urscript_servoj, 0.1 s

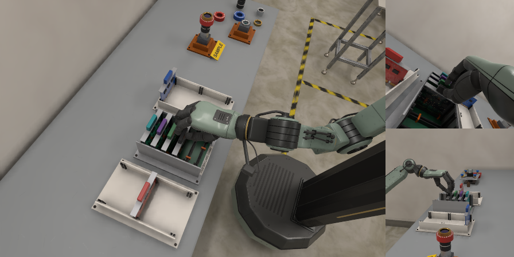R joints -43 5 117 -39 -66 35, 581 303 133, 50 5 -86, 86 7 50, 12, tips 20 40 148, 28 72 151, 6 72 151, -16 64 145. Torso joints 661. Camera 469 584 698, 15 -47 -87, -89 -46 9
servoj([-0.7526, 0.0944, 2.0353, -0.6732, -1.1492, 0.6188])
rq_move(227)
set_thumb([0.020, 0.040, 0.148])
set_index([0.028, 0.072, 0.151])
set_middle([0.006, 0.072, 0.151])
set_ring([-0.016, 0.064, 0.145])
set_torso([0.661])

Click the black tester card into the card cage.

servoj([-0.7324, 0.1322, 2.0859, -0.6257, -1.2189, 0.5476])
rq_move(195)
set_thumb([0.019, 0.031, 0.148])
set_index([0.028, 0.081, 0.150])
set_middle([0.006, 0.081, 0.150])
set_ring([-0.016, 0.073, 0.145])
